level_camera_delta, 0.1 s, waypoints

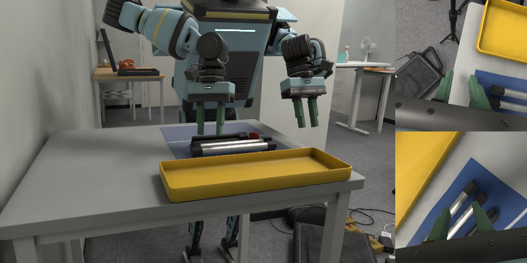R 33 213 739, -3 97 -26, -91 8 41, 40. L 299 202 786, 11 91 -39, -96 0 -28, 29. Base. Camera 275, 0 28 96, 100 -1 0

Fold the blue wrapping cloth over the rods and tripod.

R490500487496483503500 L481502488500500500500 B500500500
